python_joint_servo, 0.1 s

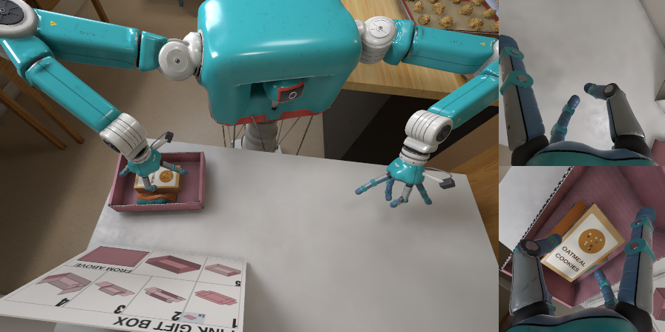R joints 41 114 -50 143 97 -66 55, 257 -398 838, -3 1 -100, 99 -15 -3, 70, tips 0 -46 123, 90 0 114, 0 38 123, -91 0 113. L joints 79 79 -75 131 63 -61 -120, 468 244 876, 52 -17 -84, 79 -28 54, 14, tips 0 14 123, 96 0 109, 0 -14 123, -96 0 108. Torso joints 336. Base. Camera 606 -216 1488, -45 13 -88, 19 98 5
right.servo_j([0.719, 1.984, -0.866, 2.501, 1.693, -1.156, 0.955])
right.gripper.move(0.070)
right.move_thumb(0.000, -0.046, 0.123)
right.move_index(0.090, 0.000, 0.114)
right.move_middle(0.000, 0.038, 0.123)
right.move_ring(-0.091, 0.000, 0.113)
left.servo_j([1.373, 1.383, -1.310, 2.292, 1.093, -1.056, -2.091])
left.gripper.move(0.014)
left.move_thumb(0.000, 0.014, 0.123)
left.move_index(0.096, 0.000, 0.109)
left.move_middle(0.000, -0.014, 0.123)
left.move_ring(-0.096, 0.000, 0.108)
torso.move(0.336)
base.move(0.000, 0.000, 0.000)

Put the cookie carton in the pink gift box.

right.servo_j([0.751, 2.013, -0.837, 2.496, 1.763, -1.185, 0.927])
right.gripper.move(0.079)
right.move_thumb(0.000, -0.047, 0.123)
right.move_index(0.098, 0.000, 0.107)
right.move_middle(0.000, 0.047, 0.123)
right.move_ring(-0.097, 0.000, 0.108)
left.move_ring(-0.095, 0.000, 0.109)
